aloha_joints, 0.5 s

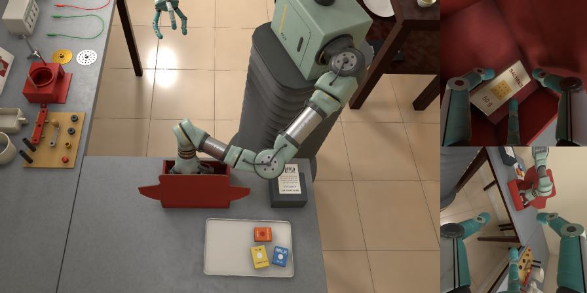R joints 29 66 -16 103 153 -92 24, 434 -280 274, 11 88 -47, 87 14 48, 89, tips 0 -53 147, 45 26 147, -45 26 147. L joints 59 25 -69 82 86 -130 -17, 579 236 47, 17 39 -90, 35 83 43, 74, tips 0 45 147, 39 -23 147, -39 -23 147. Torso joints 487. Base. Camera 697 699 1236, -21 -42 -88, -92 39 4
[1.038, 0.437, -1.212, 1.431, 1.502, -2.269, -0.304, 0.52, 0.000, 0.045, 0.147, 0.039, -0.023, 0.147, -0.039, -0.023, 0.147, 0.501, 1.147, -0.276, 1.799, 2.668, -1.598, 0.421, 0.62, 0.000, -0.053, 0.147, 0.045, 0.026, 0.147, -0.045, 0.026, 0.147, 0.487, 0.000, 0.000, 0.000]

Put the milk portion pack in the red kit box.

[1.174, 0.604, -1.307, 1.765, 1.878, -2.425, 0.240, 0.49, 0.000, 0.043, 0.146, 0.037, -0.021, 0.146, -0.037, -0.021, 0.146, 0.500, 1.148, -0.276, 1.800, 2.668, -1.597, 0.422, 0.63, 0.000, -0.052, 0.147, 0.045, 0.027, 0.147, -0.045, 0.027, 0.147, 0.487, 0.000, 0.000, 0.000]
